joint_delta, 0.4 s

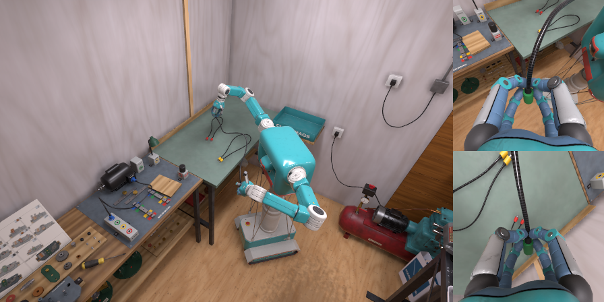R joints 100 99 -60 105 110 -102 79, 401 -425 1165, 27 1 -96, 68 -71 18, 14, tips 0 -11 121, 9 0 122, 0 17 124, -18 0 123. L joints 70 98 -45 111 -31 65 -95, 400 262 1139, 13 -80 -59, -63 -53 57, 15, tips 0 10 121, 10 0 121, 0 -18 124, -17 0 124. Torso joints 385. Base. Camera 745 1172 2226, -20 -73 -65, -97 24 4

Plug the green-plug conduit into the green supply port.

R497495498510500498514486t500521486i472500477m500463473r536500474 L498501500495500507494485t500480486i472500478m500537473r537500473 B500500500
